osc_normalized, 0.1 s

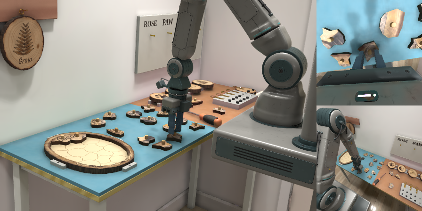R 400 27 817, 1 0 -100, -13 -99 0, 28. Base. Camera -277 1208 1331, 51 -80 -30, -83 -55 6

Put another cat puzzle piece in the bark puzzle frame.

[0.001, 0.000, -0.019, 0.000, 0.000, 0.000, 0.48, 0.000, 0.000, 0.000]
